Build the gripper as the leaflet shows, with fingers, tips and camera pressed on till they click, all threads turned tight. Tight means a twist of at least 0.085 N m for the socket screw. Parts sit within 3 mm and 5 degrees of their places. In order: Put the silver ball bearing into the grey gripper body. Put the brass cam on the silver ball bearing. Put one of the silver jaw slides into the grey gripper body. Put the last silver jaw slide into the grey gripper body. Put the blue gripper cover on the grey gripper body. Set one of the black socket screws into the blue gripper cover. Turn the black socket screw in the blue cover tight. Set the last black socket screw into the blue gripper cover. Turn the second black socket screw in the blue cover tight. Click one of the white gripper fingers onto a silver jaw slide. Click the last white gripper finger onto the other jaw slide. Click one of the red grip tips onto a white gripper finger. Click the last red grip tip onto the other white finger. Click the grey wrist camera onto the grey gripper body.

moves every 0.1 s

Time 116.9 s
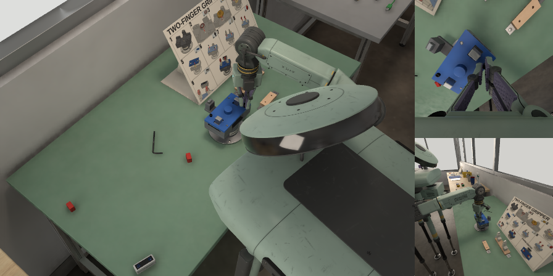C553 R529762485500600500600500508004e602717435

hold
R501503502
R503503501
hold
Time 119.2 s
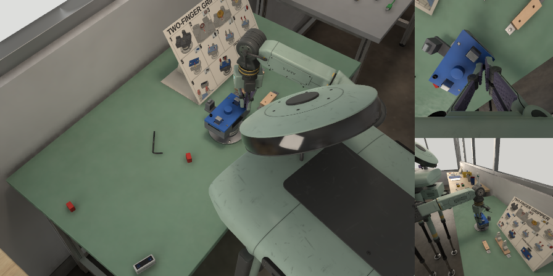C553 R530764485500600500600500508004e603719434

R499501500500513500500
R499502501500528500500
R499502501500541500500e499495498
R500502501500551500500e499499500
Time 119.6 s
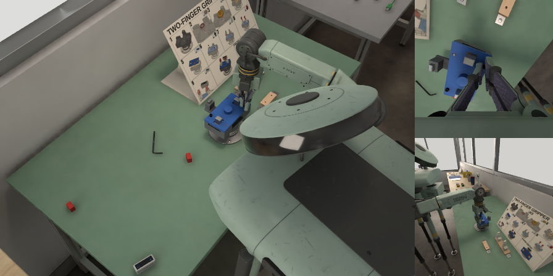C553 R530764485500600500592500461004e602716433

R500502501500555500500e500501501
R500502501500554500500e501503501
R500502501500556500500e500500500
R500502501500553500500e500503501
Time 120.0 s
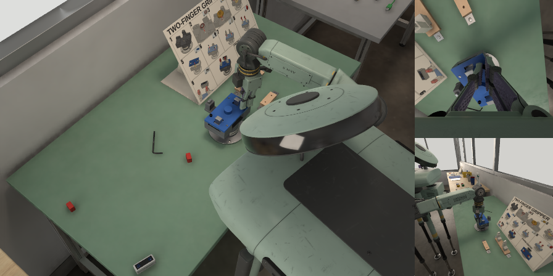C553 R530764486500600500543500410004e602715433

R500502500500545500500e500501500
R500502500500531500500
R499502500500501500500
R499502500500471500510
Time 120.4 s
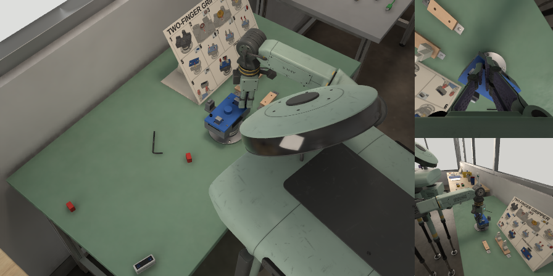C553 R530764486500600500511500401005e602715433

R499502500500454500507
R499502499500447500500
R499501499500444500500e501512506
R500500499500446500500e501505502
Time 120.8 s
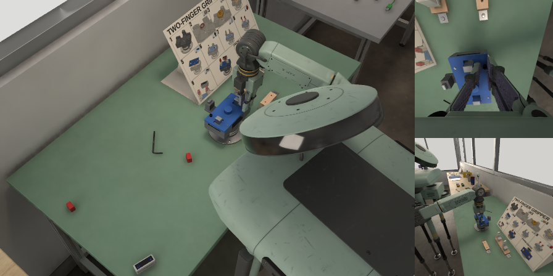C553 R530764485500600500579500438013e603723436

R500499499500445500500e500500500
R500500500500445500500e499497499
R500500500500446500500e500500500
R500500500500445500500e500498499
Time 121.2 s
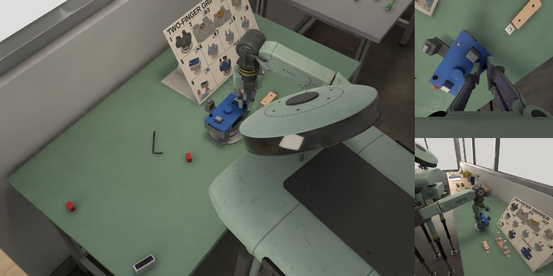C553 R530764485500600500600500506013e603723436

R500500500500450500500e500501501
R500500499500459500494e500501500
R500500499500492500500
R500500500500527500500
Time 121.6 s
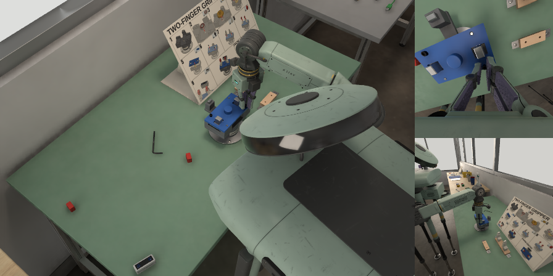C553 R530764485500600500588500547007e603722436

R499500501500546500500
R499500501500554500500e497483493
R499500501500554500500e498490496
R499500501500554500500e500499500
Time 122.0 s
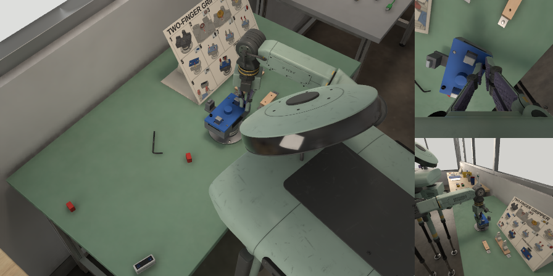C553 R530764485500600500595500470006e602715433

R499500501501554500500e500500500
R500500501501555500500e500501500
R500500501500556500500e501502501
R500500501500554501500e500500500
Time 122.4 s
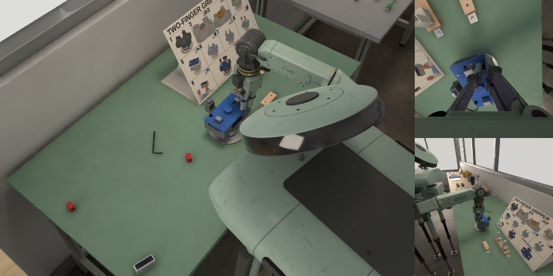C553 R530764486501600500542500409006e602715433

R500501501500549501500e501502500
R500501501500540500500e500502501
R499501501500507500500
R499500500500473500507
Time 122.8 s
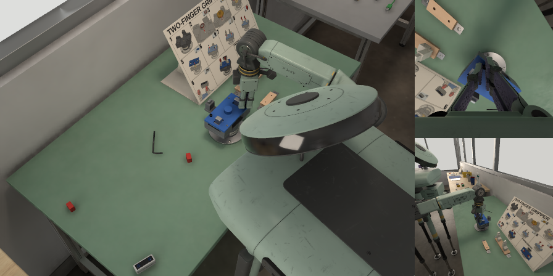C553 R530764486500600500510500400006e602716433

R499500500500454500500
R499501499500445500500e502517508
R500502499500443500500e502512505
R500500499500445500500e501504501
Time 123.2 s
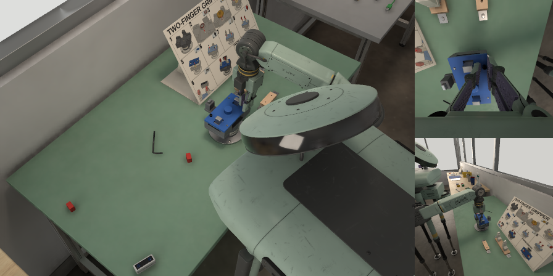C553 R530764485500600500578500438013e603723437

R500500500500445500500e500502501
R500500500500444500500e500498499
R500500500500445500500e500498499
R500500499500446500500e500498499
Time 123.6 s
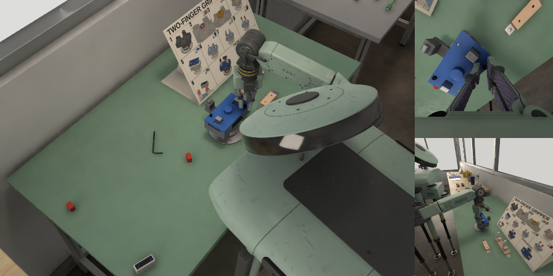C553 R530764485500600500599500516013e603722436

R499500499500450500500
R500500499500459500494e500497498
R500500500500493500500e498482491
R500499500500528500500
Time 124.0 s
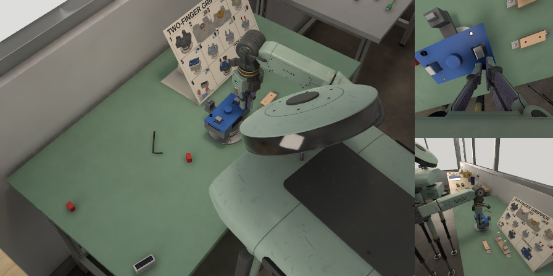C553 R530764485501600500588500547007e603720435

R499499501500546500500e497482492
R499499501500553500500e498491497
R499499501500555500497e500499500
R499499501501555500500e500498499
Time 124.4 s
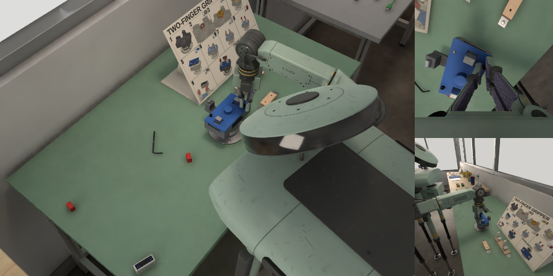C553 R530764485501600500595499470006e602716433

R499499501501555500500e500502501
R499499501500555501500e500500500
R500499501500555501500e500500500
R500499501501555500500e501502501
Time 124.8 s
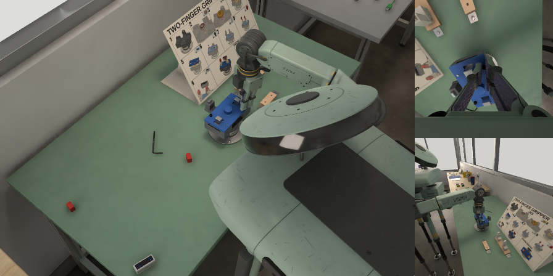C553 R530764486500600500542500409006e602715433

R500499501501550500500e500501500
R500499501500543501500e500499499
R499499501500527501500e500501500
hold
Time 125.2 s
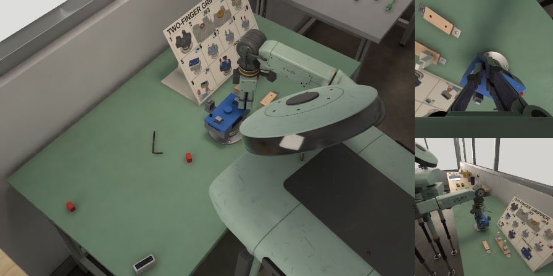C553 R530764486500600500491500400006e602716433

hold
hold
R499499500500481500507
R499499500500462500500
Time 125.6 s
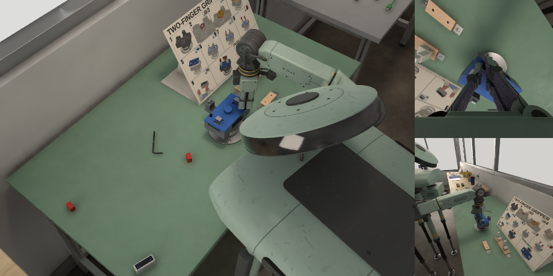C553 R530764486501600500510499400009e602717434

R499499500500451500500
R499500499500446500500e502511505
R500501499500444500500
R500500500500445500500e502503500
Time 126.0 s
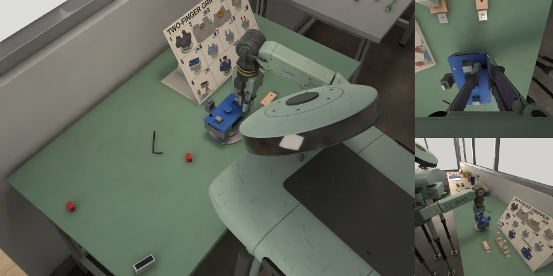C553 R530764485501600500572500430013e603723437

R500500500500445500500e500499499
R500500499500446500500e500497498
R500500499500444500500e500503501
R500500500500446500500e500501501
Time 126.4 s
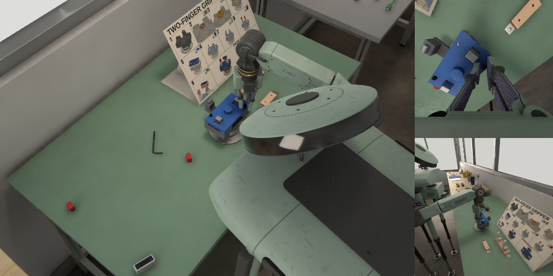C553 R530764485500600500599500517013e603723437

R499500500500449500500e500499500
R500500499500460500494e500495497
R500500500500493500500
R500500501500528500500
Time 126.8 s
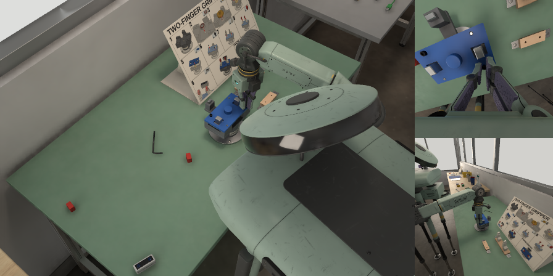C553 R530764485501600500589499546007e603721436

R498500501500546501500
R499500501500552500500e498487494
R499499501500555500497e498493498
R499499501500556500500e499498500
